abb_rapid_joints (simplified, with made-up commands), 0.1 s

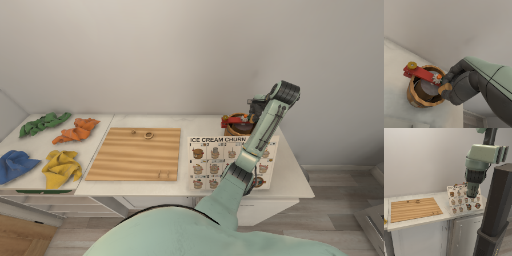R joints 62 44 96 16 -105 -18, 454 -553 266, 0 -1 -100, 81 -58 1, 14, tips 19 39 148, 31 71 150, 8 73 150, -13 52 67. Torso joints 723. Base. Head -25 49. Camera 102 -35 790, 60 -28 -75, -43 -90 0
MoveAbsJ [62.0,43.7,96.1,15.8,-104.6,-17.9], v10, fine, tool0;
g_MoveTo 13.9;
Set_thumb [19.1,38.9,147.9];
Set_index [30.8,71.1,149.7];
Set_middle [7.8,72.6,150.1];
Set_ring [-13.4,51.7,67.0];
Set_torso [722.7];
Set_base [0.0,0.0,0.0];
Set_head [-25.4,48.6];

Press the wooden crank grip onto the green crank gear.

MoveAbsJ [62.0,43.9,96.5,15.8,-105.0,-17.7], v30, fine, tool0;
g_MoveTo 1.4;
Set_index [30.9,71.1,149.7];
Set_ring [-13.4,51.8,66.9];
Set_base [-0.1,0.0,0.0];
Set_head [-25.3,48.6];
